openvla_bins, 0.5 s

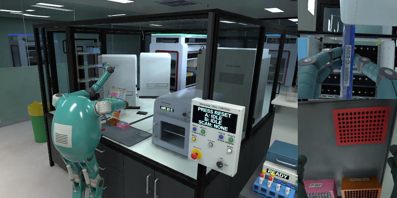R -488 239 2325, 1 96 29, -75 -19 63, 126, tips 0 -80 143, 12 79 144, -12 79 144. L -489 -356 2412, -44 -27 86, -3 96 28, 11, tips 0 14 145, 12 -14 147, -12 -15 147. Base. Camera 938, 1 -96 -26

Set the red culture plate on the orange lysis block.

92 129 125 128 128 128 255 128 128 128 128 128 128 128 128 128 111 101 138 129 118 124 1 128 128 128 128 128 128 128 128 128 128 128 128
